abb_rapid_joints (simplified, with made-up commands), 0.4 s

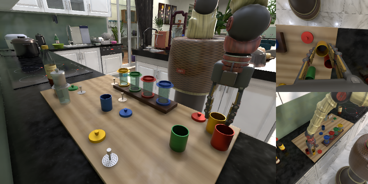R joints -35 33 37 83 1 27 27, 502 332 76, -1 0 -100, -13 99 0, 47. Torso joints 415. Camera 952 423 341, -61 -66 -43, -74 67 1
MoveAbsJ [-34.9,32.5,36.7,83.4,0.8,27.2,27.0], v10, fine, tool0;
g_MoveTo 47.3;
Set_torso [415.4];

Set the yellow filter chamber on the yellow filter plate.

MoveAbsJ [-34.9,32.1,36.6,83.6,0.8,27.5,27.0], v10, fine, tool0;
g_MoveTo 38.4;
